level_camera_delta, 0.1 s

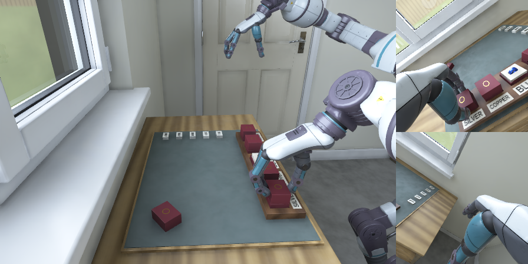R 200 187 1143, 0 100 0, -100 0 -5, 119, tips 21 -14 152, 30 130 154, 6 130 155. L 181 379 484, -1 100 1, 100 1 -1, 42, tips 21 -26 153, 33 -88 155, 9 -88 155. Base. Camera 452, -1 44 90, 100 1 0

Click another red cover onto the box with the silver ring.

R500500500t500500500i500500500 L500500500500500500505t500504500i500496500m500496500 B500500500
